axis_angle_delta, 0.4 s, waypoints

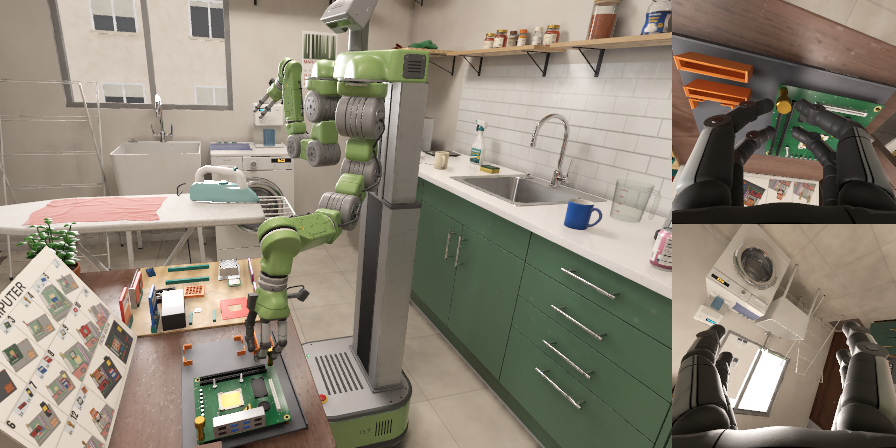R 221 -631 1254, 24 -75 -62, 74 56 -39, 126, tips 18 -74 147, 18 74 147, -18 74 147, -18 -74 147. L 399 537 823, 16 6 -99, -26 97 2, 23, tips 19 20 147, 18 -19 146, -18 -18 146, -18 17 146. Base. Camera 475 1273 1381, -28 -90 -34, -96 28 4

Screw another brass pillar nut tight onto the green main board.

right position: 0.0 0.0 0.0; rotation: 0.97 -0.17 0.19 0.1; thumb: 0.0 0.0 0.0; index: 0.0 0.0 0.0; middle: 0.0 0.0 0.0; ring: 0.0 0.0 0.0
left position: -1.0 1.1 0.0; rotation: 0.01 0.00 1.00 53.4; gripper: 2.3; thumb: 0.0 -0.1 0.0; index: 0.0 0.1 0.0; middle: 0.0 -0.1 0.0; ring: 0.0 0.1 0.0
base: 0.0 0.0 0.0
